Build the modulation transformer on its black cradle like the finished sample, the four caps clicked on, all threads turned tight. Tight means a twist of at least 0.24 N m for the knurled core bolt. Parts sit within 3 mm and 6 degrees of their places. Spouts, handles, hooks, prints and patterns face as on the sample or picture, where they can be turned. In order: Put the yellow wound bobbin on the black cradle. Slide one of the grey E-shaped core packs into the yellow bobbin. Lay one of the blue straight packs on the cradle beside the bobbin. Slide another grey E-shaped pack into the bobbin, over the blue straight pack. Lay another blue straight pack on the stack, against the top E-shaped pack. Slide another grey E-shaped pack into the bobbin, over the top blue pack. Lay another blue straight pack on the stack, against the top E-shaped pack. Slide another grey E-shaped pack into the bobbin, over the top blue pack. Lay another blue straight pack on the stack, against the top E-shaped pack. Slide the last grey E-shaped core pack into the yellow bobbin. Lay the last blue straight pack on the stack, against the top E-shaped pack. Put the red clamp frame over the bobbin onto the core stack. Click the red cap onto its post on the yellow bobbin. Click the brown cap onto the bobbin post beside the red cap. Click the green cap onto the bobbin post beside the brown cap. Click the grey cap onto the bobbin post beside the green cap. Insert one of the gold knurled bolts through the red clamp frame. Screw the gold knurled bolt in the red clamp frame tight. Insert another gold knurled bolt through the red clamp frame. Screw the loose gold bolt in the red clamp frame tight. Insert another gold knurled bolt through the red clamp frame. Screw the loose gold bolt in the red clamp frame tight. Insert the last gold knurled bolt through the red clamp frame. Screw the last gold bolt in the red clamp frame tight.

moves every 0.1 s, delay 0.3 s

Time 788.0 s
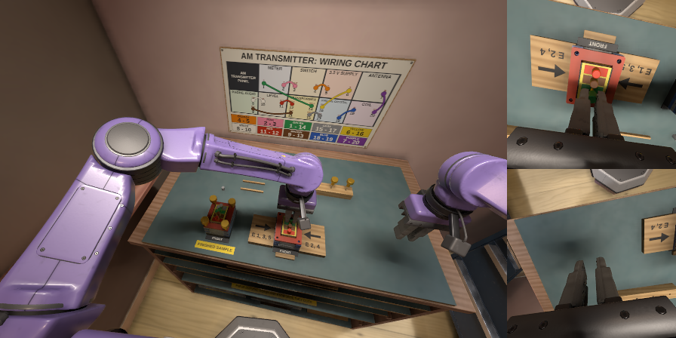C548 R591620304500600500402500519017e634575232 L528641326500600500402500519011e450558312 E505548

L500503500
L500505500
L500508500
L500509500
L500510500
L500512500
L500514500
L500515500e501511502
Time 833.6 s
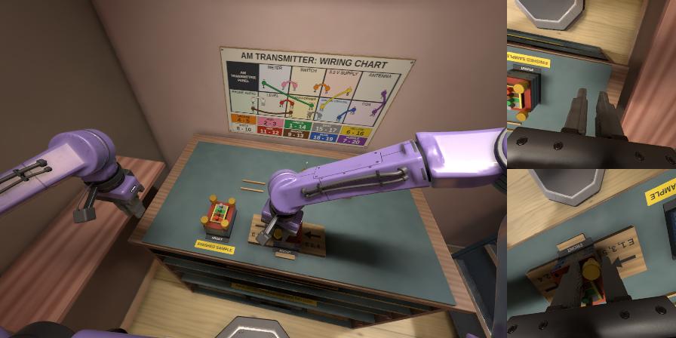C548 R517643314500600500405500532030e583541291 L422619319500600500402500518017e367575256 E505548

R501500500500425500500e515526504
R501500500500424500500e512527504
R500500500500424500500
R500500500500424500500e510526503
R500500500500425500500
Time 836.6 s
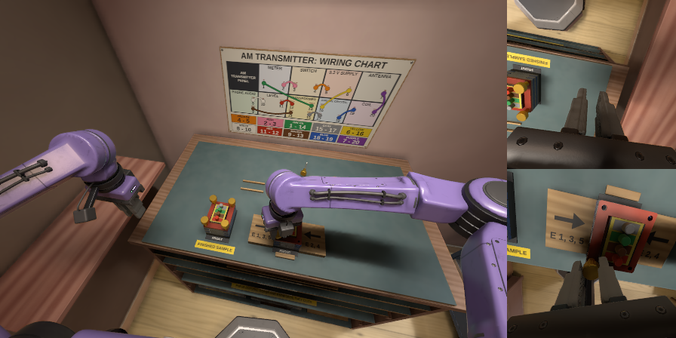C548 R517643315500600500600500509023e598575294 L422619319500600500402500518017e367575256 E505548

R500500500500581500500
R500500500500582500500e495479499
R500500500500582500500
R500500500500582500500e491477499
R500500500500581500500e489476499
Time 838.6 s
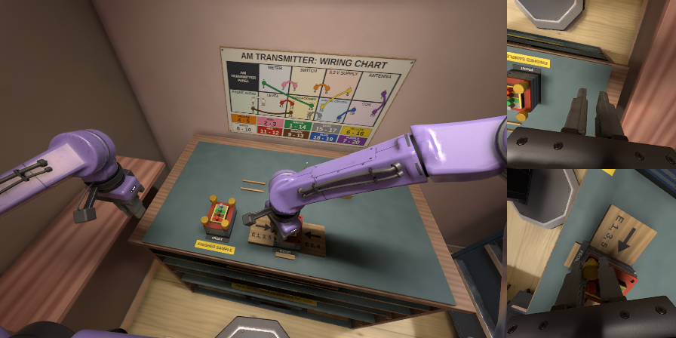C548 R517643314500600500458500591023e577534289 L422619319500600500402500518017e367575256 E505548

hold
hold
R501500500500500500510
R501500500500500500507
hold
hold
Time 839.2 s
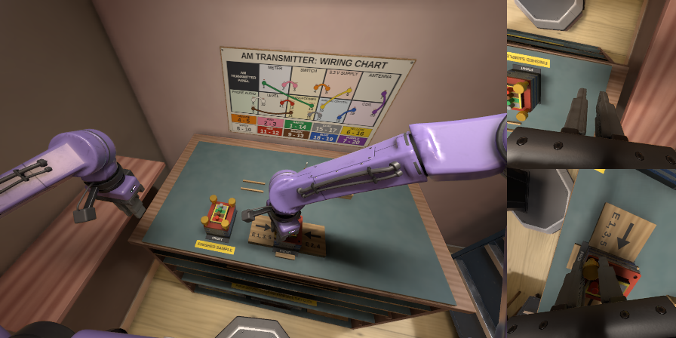C548 R518643314500600500463500593023e575533288 L422619319500600500402500518017e367575256 E505548

R499500500500486500500e507507504
R499500500500462500500
R500500500500439500500e524525510
R501500500500426500500
R501500500500421500500e527532509
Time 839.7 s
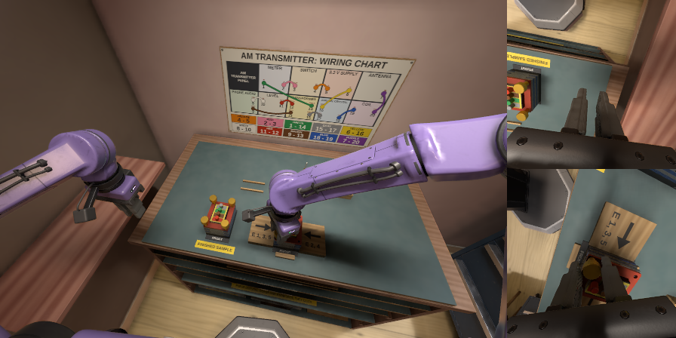C548 R518643314500600500461500592030e576533288 L422619319500600500402500518017e367575256 E505548

R500500500500419500500
R500500500500418500500e522532507
R500500500500418500500
R500500500500419500500e517530505
R500500500500419500500
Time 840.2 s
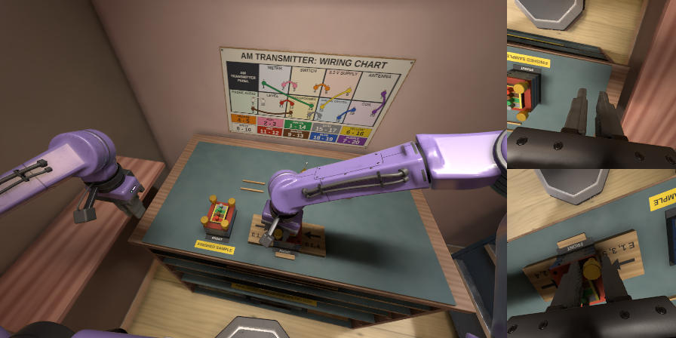C548 R517643314500600500403500524030e585543292 L422619319500600500402500518017e367575256 E505548

R500500500500419500500e513529504
R500500500500418500500
R500500500500418500500e510529503
R500500500500419500500
R500500500500419500500e509526501
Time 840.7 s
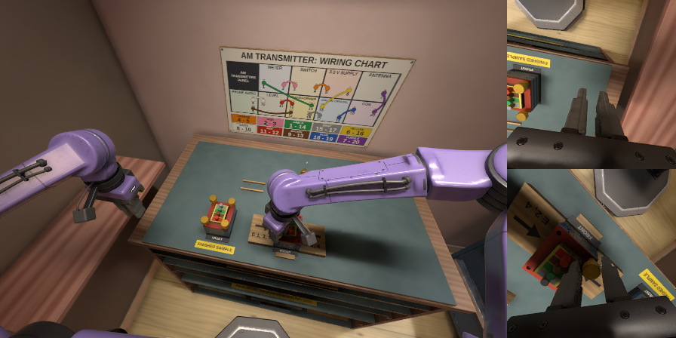C548 R517643314500600500428500430030e592554294 L422619319500600500402500518017e367575256 E505548

R500500500501419500500
R500500500501418500500e507525500
R500500500500418500500
R500500500500418500500e507525499
R500500500500419500500
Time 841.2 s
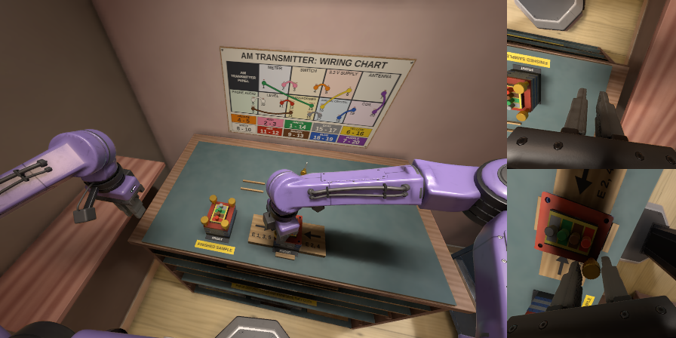C548 R517643314500600500542500409030e596565294 L422619319500600500402500518017e367575256 E505548

R500501500500419500500e505524499
R500501500500419500500
R500501500500418500500e503524498
R500500500500418500500
R500500500500432500470e501521498
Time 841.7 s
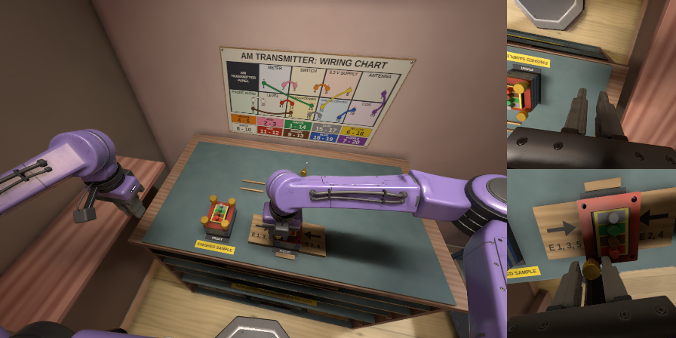C548 R517643314500600500600500498030e598574294 L422619319500600500402500518017e367575256 E505548

R501500500500456500500
R500500500500479500500
hold
R500500500500511500500
R500500500500536500500
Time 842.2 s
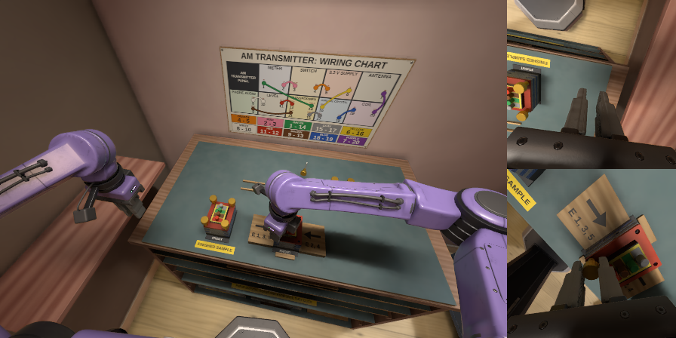C548 R517643314500600500555500583023e598582293 L422619319500600500402500518017e367575256 E505548

R500500500500559500500e501484501
R500500500500573500500
R500500500500578500500e499480501
R500500500500580500500
R500500500500580500500e497480501
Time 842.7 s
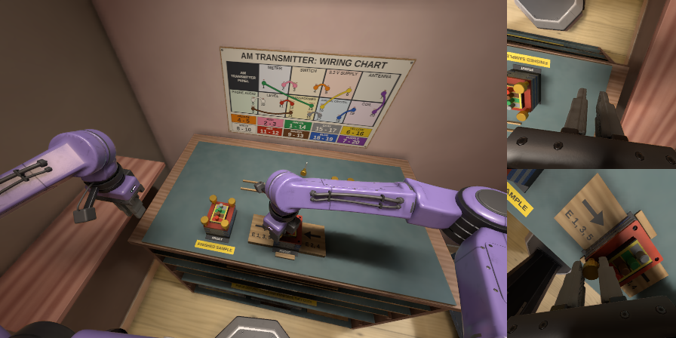C548 R517643315500600500566500575023e598580294 L422619319500600500402500518017e367575256 E505548

R500500500500580500500
R500500500500580500500e497480500
R500500500500580500500
R500500500500580500500e494479500
R500500500500580500500e493479500
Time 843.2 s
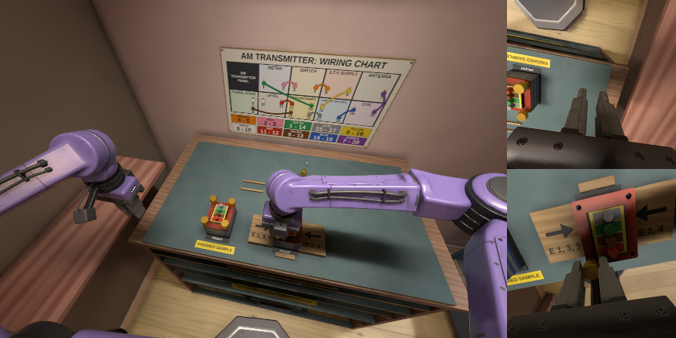C548 R517643315500600500595500468023e597571294 L422619319500600500402500518017e367575256 E505548

R500500500500580500500
R500500500500580500500e492477499
R500500500500580500500
R500500500500580500500e490477498
R500500500500580500500
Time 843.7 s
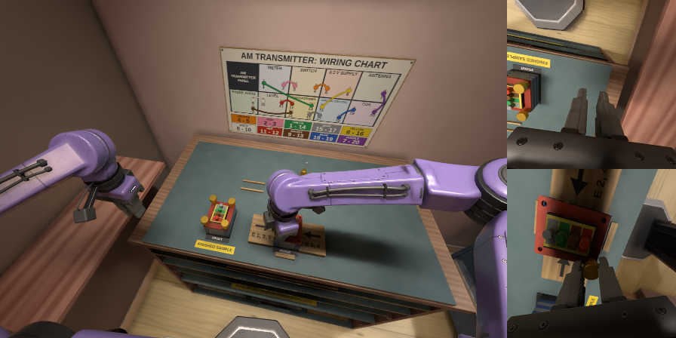C548 R517643314500600500515500401023e595562294 L422619319500600500402500518017e367575256 E505548

R500500500500580500500e487476497
R500500500500580500500
R500500500500580500500e484474496
R500500500500580500500
R500500500500580500500e480473494
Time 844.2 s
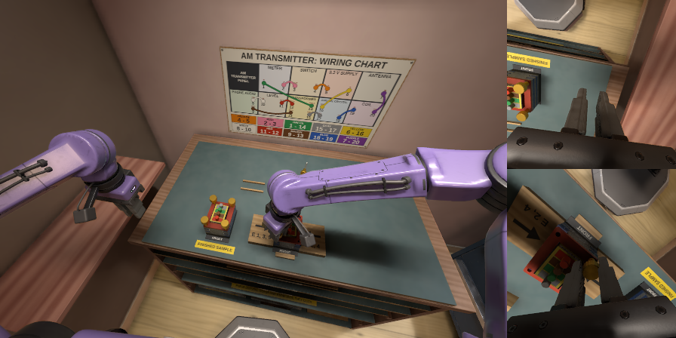C548 R518643314500600500426500433023e591552293 L422619319500600500402500518017e367575256 E505548

R500500500500580500500
R500500500500580500500e477474492
R500500500500567500500
R501500500500545500500
hold
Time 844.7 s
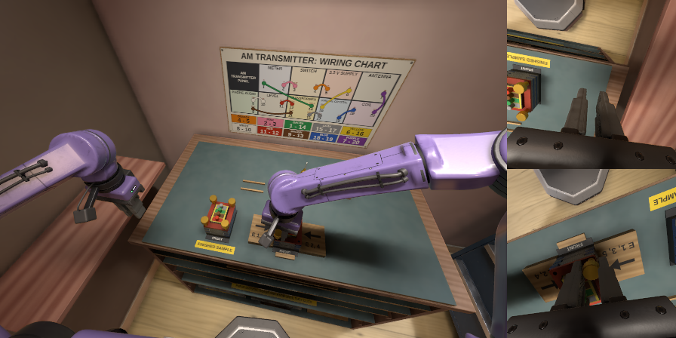C548 R517643314500600500411500545023e583541291 L422620319500600500402500518017e367575256 E505548

hold
hold
hold
R501500500500501500510
R501500500500501500507
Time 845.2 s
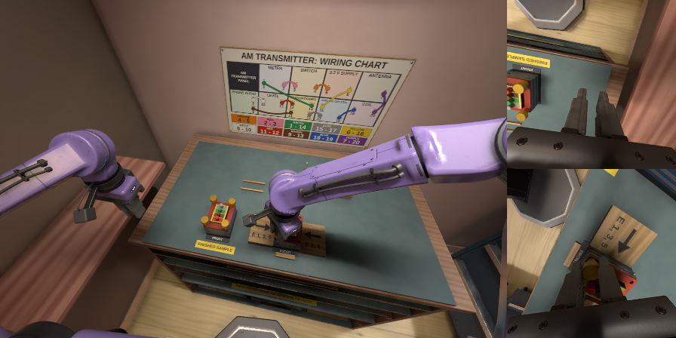C548 R518643314500600500451500587023e578535289 L422620319500600500402500518017e367575256 E505548

hold
hold
hold
hold
R500492500
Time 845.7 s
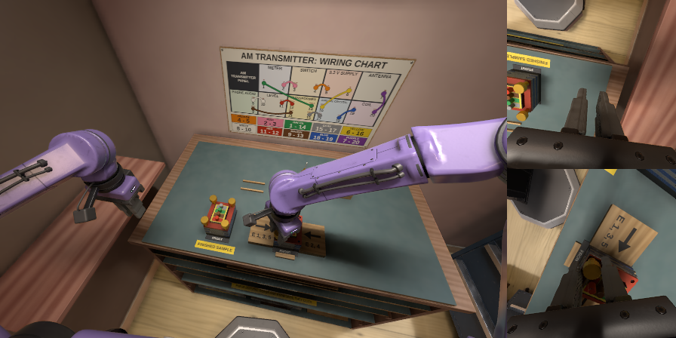C548 R518643314500600500452500588030e578535289 L422619319500600500402500518017e367575256 E505548

R500484502
R504478508500497500500
R507478516499492501500e519503496
R511485524497477504500e528519503
R513493529494462506500e533534509
R515501531492451507500e530543513
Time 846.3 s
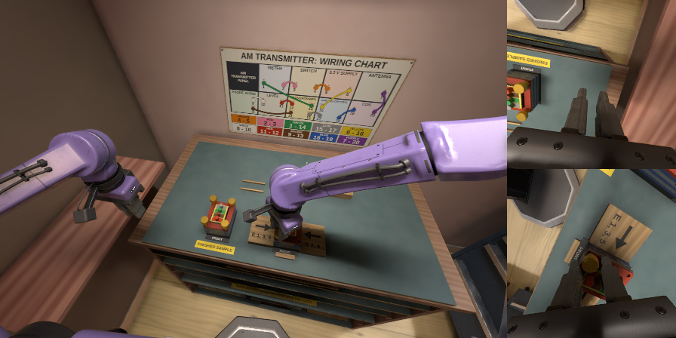C548 R518639316500600500451500587030e579533288 L422619319500600500402500518017e367575256 E505548

R516505531491446507500e521545515
R516506530490444506500e510542516
R517506530489443504500e499539517
R517505530489443502500e488534518
R518505530489443500500e480531518
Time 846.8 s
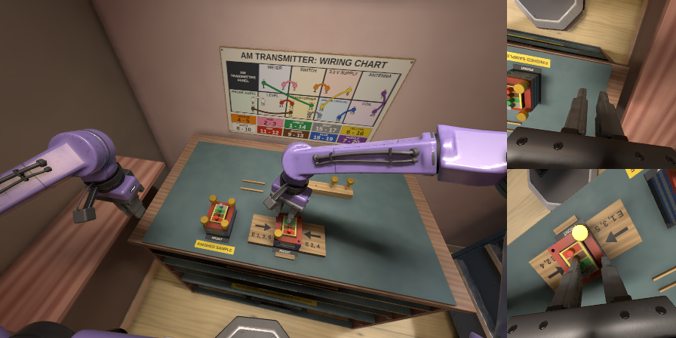C548 R523636327495599490413500549030e589545290 L422619319500600500402500518017e367575256 E505548

R519505531489444499500e473527518
R520505531489444497500e469526517
R521505533490444495500e466523515
R521505533491443493509e466522513
R521504535492443492500e469521510
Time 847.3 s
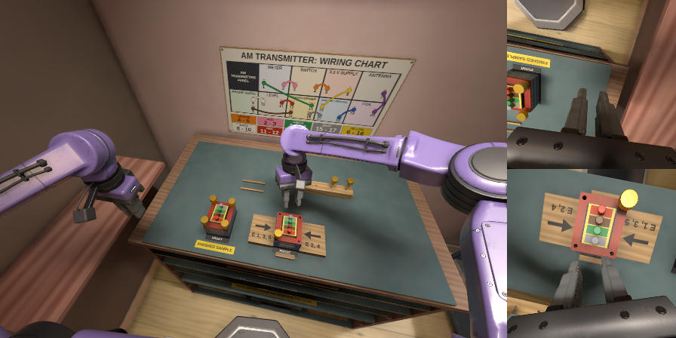C548 R530638338505597475402500481030e586559297 L422619319500600500402500518017e367575256 E505548

R521504536493443490500e473519507
R521504537495444489500e479518506
R520504539497443488500e487516504
R519504540499443488500e500515501
R518503541500443488500e510514499
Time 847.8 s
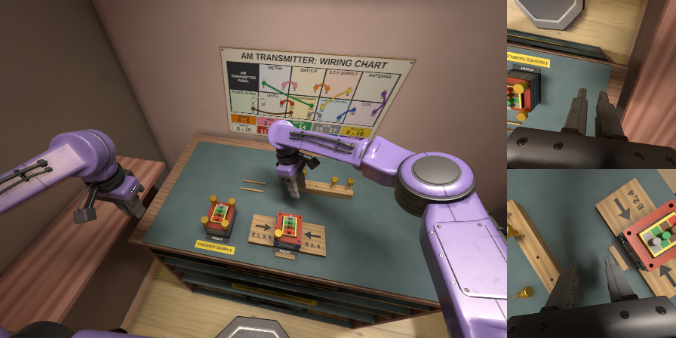C548 R539641352536591479450499414039e573568302 L422619319500600500402500518017e367575256 E505548

R517503542502443488500
R516503543504443489500
R514504543506443489500
R512504543508443490500e542505490
R509506542509442491500e545507486 Le500500500
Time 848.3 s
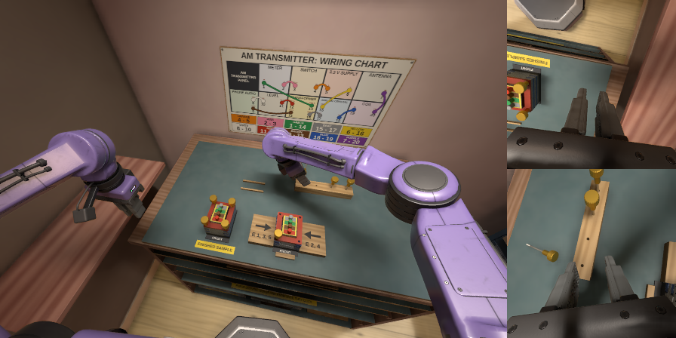C548 R546642366553584508517499401039e573574303 L422619319500600500402500518017e367575256 E505548

R507510539510444493500e546508483
R507517534508456495500e533511487
R506523528506471498500
R504524519
R502522511
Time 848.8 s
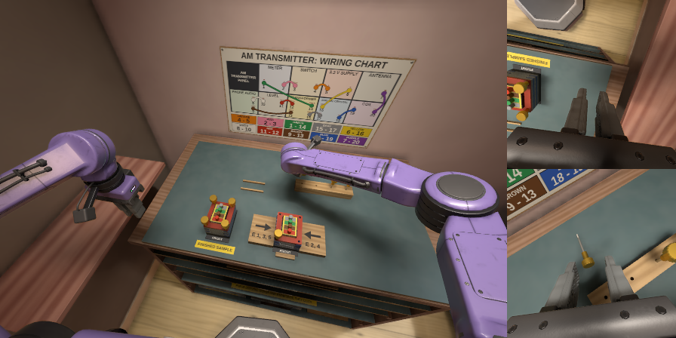C548 R551645385537574557584499446039e587577299 L422619319500600500402500518017e367575256 E505548

R499515505
R499509501
R499503500501499500500
R500501500
hold
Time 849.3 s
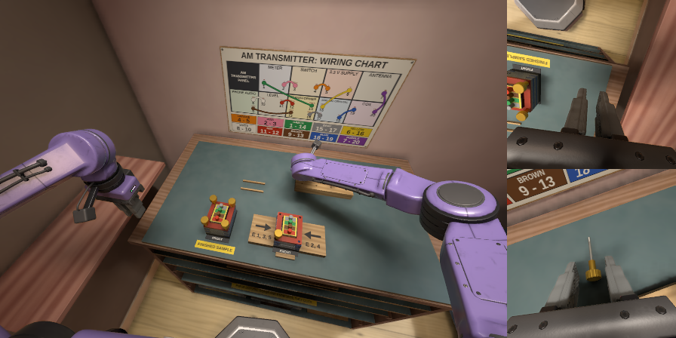C548 R553654391527571565593499463039e590581298 L422619319500600500402500518017e367575256 E505548

hold
R500505500
R500510500500499501500
R500514500
R500515500
R500513499e498509500
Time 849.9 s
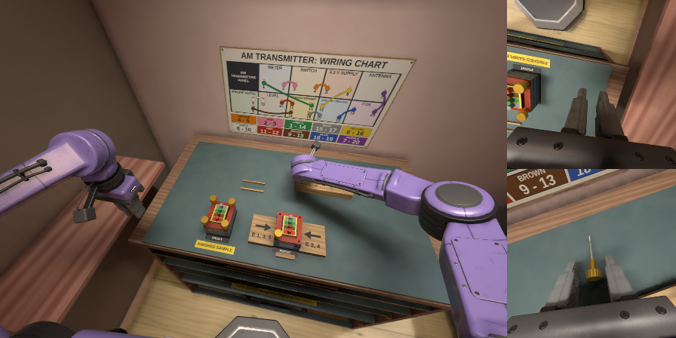C548 R553654391526571566593500463039e590582298 L422619319500600500402500518017e367575256 E505548

R500509499
R500505500
hold
hold
R500500500500500500461
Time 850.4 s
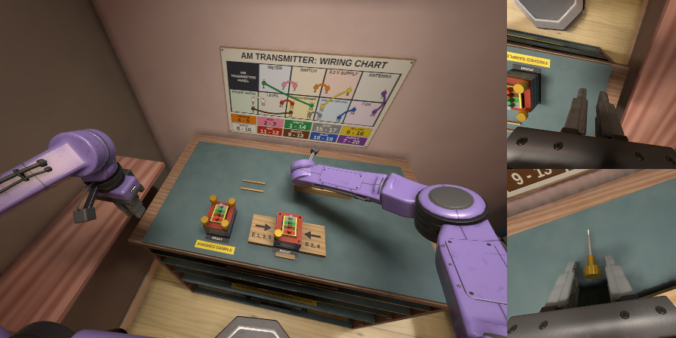C548 R553660391525571566593500464039e589585298 L422619319500600500402500518017e367575256 E505548

hold
hold
hold
hold
hold
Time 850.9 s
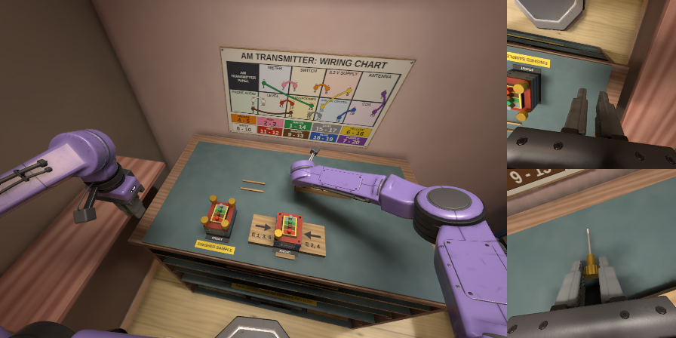C548 R553660391525571566593500464024e589585298 L422619319500600500402500518017e367575256 E505548

R500492499
R500482499
R499465495
R498453490499501500500e515476495
R497450479494505502500e516474494
R496455468487510506500e513475494 Le500500500
R494466457480515510500e509475495
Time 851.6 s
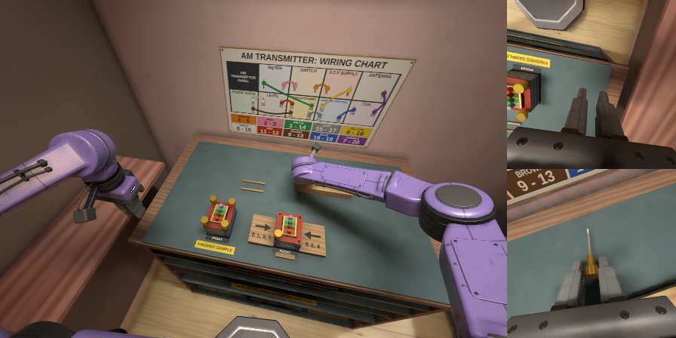C548 R553654390525571566593500464023e590583297 L422619319500600500402500518017e367575256 E505548

R491475450475518513500e506479496
R489481444473520515500e505481496
R488484442473520517500e508484494
R487485440474521519500e511485492
R487485440474521520500e516490489
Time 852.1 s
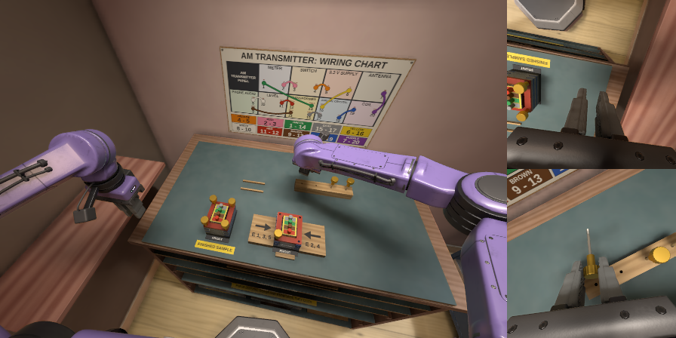C548 R551639376526585546586501450023e596573295 L422619319500600500402500518017e367575256 E505548

R486485441476521522500
R485484441477521523500
R484484442478521525500
R484482443480521526500
R483482444481521527500e535507470
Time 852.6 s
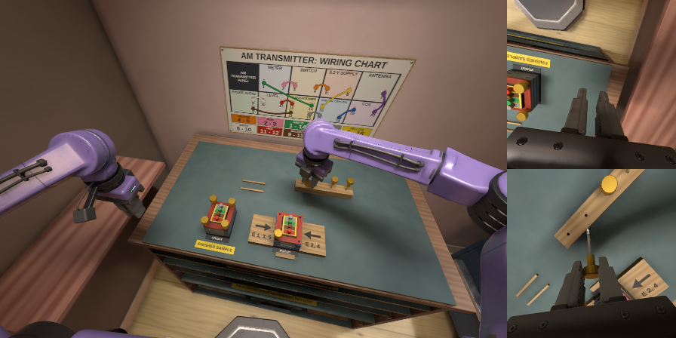C548 R546634356511599513571501429023e601567292 L422619319500600500402500518017e367575256 E505548

R483481444483521528500
R483482445485521529500
R483483446487520529500
R484489449489518526500
R486497453492514521500
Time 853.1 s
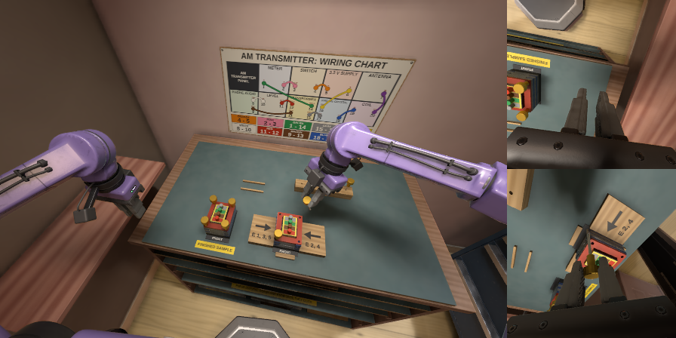C548 R539627331472595487545501411023e613568281 L422620319500600500402500518017e367575256 E505548

R490506465495509514500
R494512479497505508500
R498512491
R499509497
R500505499
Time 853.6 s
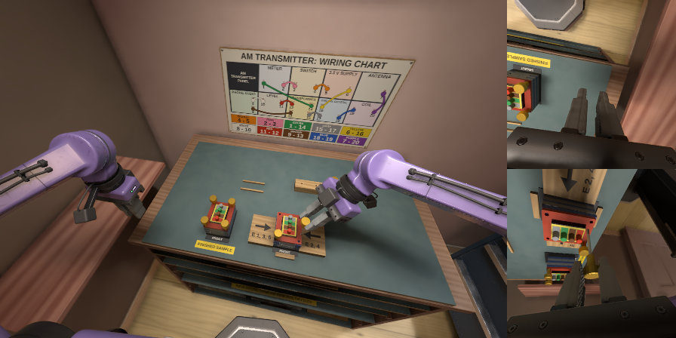C548 R534624313443581486525501403023e626573265 L422620319500600500402500518017e367575256 E505548

hold
hold
hold
hold
R500503500501501500500
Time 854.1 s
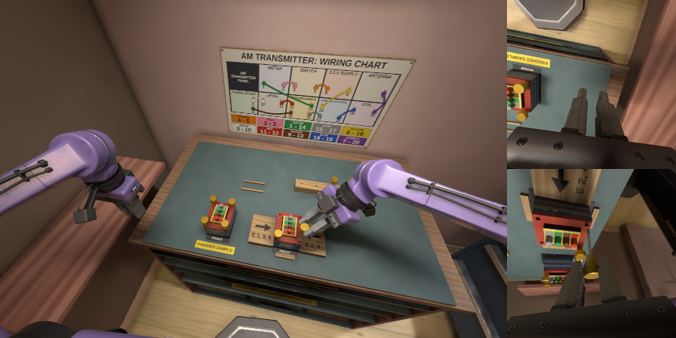C548 R533627311441580486524500403023e627574262 L422620319500600500402500518017e367575256 E505548

R500506500
R500509500502501500500
R500511500
R500514500
R500518500e499508501
R501522500e498509502
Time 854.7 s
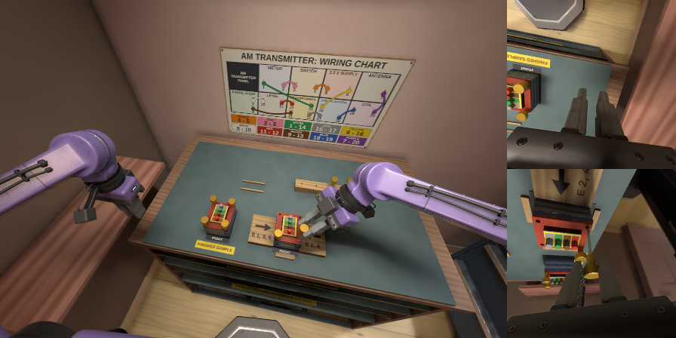C548 R533629311441580487523502403023e627575262 L422620319500600500402500518017e367575256 E505548

R500524500e499510502
R500523500e499510501
R500520500e499507502
R500515500e499507501
R500512500e499503502
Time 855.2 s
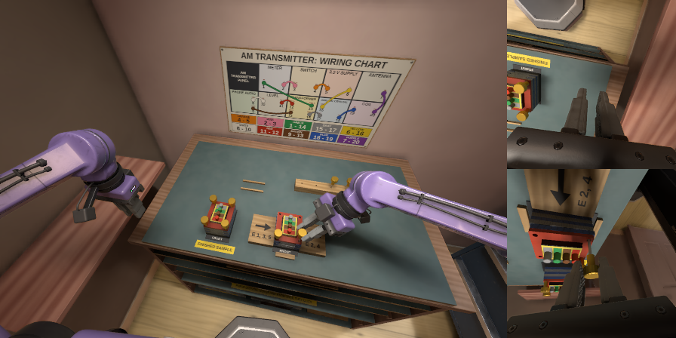C548 R534636311441580488523502403023e627577263 L422619319500600500402500518017e367575256 E505548

Re499503501
hold
R500501500
hold
hold
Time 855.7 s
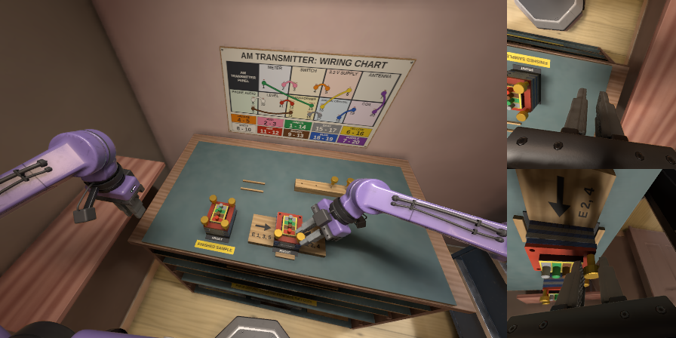C548 R534642311441580488523502403023e626579263 L422619319500600500402500518017e367575256 E505548

R500501500500500499510
R500501500500500499507
hold
hold
R500499500500500499500
R500499499502500493500
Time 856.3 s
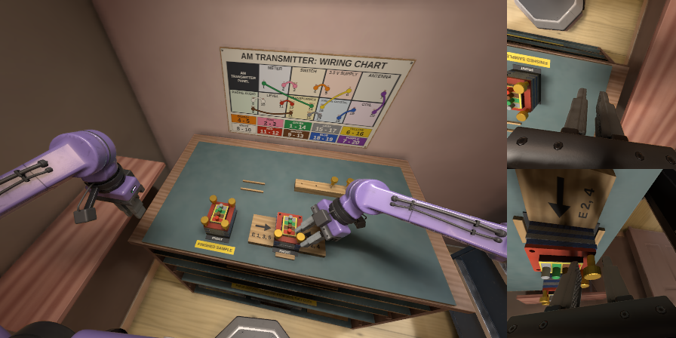C548 R534643311441580488523502403030e626580263 L422620319500600500402500518017e367575256 E505548

R499499500503500485500
R499499500505500478500
R499498500506501473500
R500498500506501472500
R500497500506501471500
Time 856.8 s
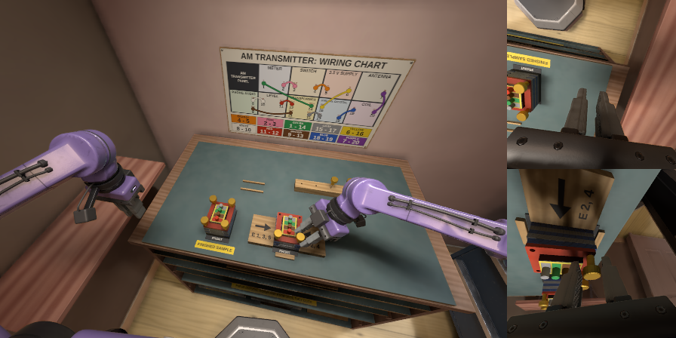C548 R533643311449585489523501403030e626579265 L422620319500600500402500518017e367575256 E505548

R500497501506500471500
R500497501506500472500e464473536
R500500501505500479500
R500503500503500487500
hold
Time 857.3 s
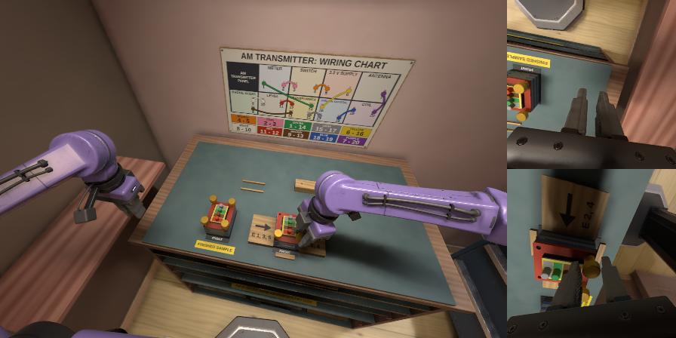C548 R533642311485599497523500403030e617569277 L422620319500600500402500518017e367575256 E505548

hold
hold
hold
hold
R500500500500476500500
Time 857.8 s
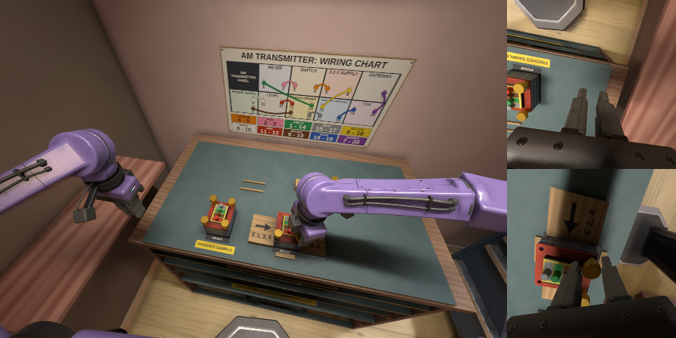C548 R533642311500600500523500403030e609564284 L422619319500600500402500518017e367575256 E505548

R500500500500451500500e502511500
R501500500500430500500e505519499
R500500500500422500500
R500501500500420500500
R500501500500419500500e503517499
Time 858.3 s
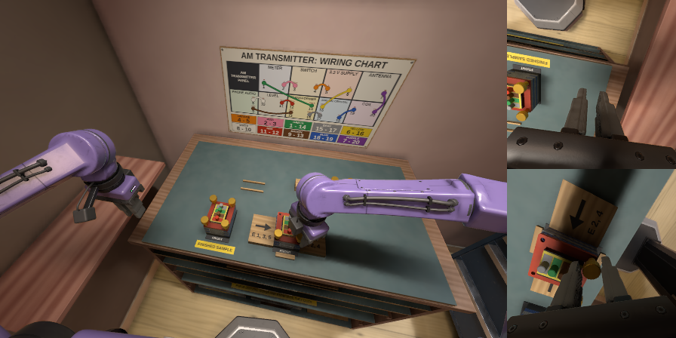C548 R533642311500600500550500413030e610565284 L422619319500600500402500518017e367575256 E505548

R500500500500419500500
R500500500500419500500e504519498
R500499500500420500500
R500500499500420500500e502519498
R500500500500420500500
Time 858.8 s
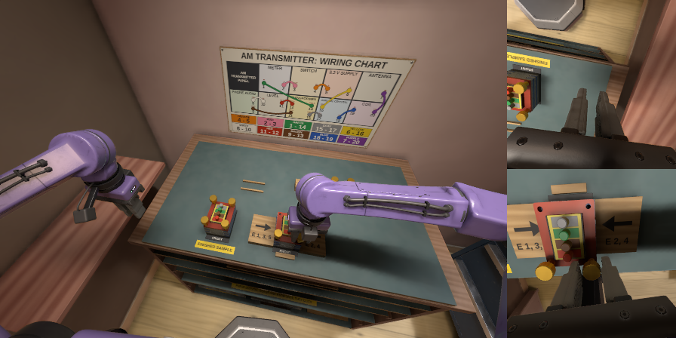C548 R533642311500600500600500505030e611572284 L422619319500600500402500518017e367575256 E505548

R500500499500423500470
R500500500500444500500e502512498
R500500500500468500500
R500500500
R500500500500499500500
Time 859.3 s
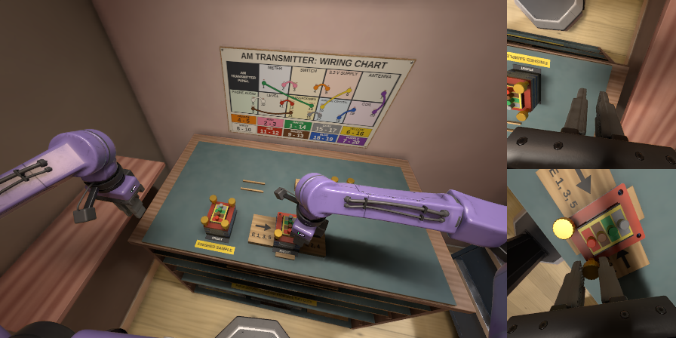C548 R533642311500600500543500590024e612579283 L422619319500600500402500518017e367575256 E505548

R500500500500522500500
R500500500500547500500e500490501
R500500500500569500500
R500500500500578500500e500486501
R500500500500581500500
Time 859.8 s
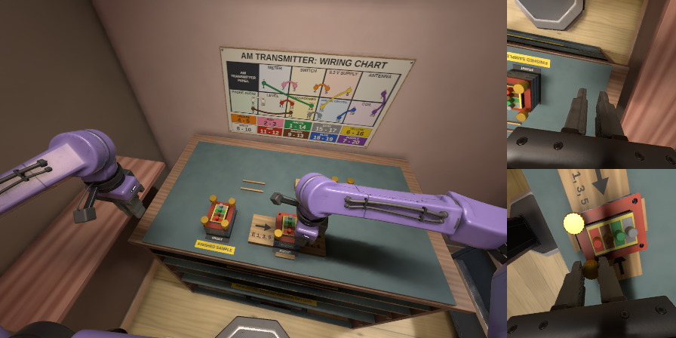C548 R533642311500600500536500593023e612580283 L422619319500600500402500518017e367575256 E505548

R500500500500581500500e499485501
R500500500500582500500
R500500500500582500500e498484501
R500500500500582500500
R500500500500582500500e496483501
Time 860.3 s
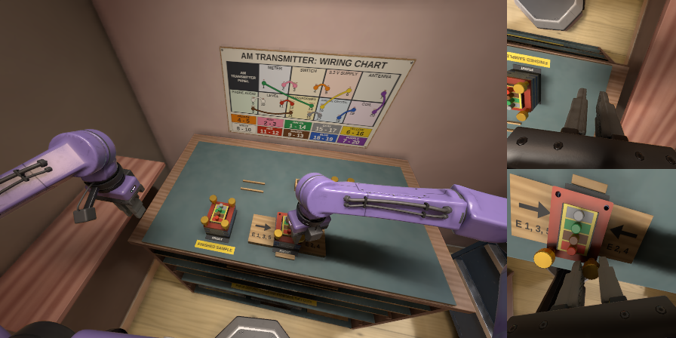C548 R533642311500600500597500525023e611574284 L422619319500600500402500518017e367575256 E505548

R500500500500581500500e496483501
R500500500500581500500
R500500500500581500500e495484501
R500500500500582500500
R500500500500582500500e495482500
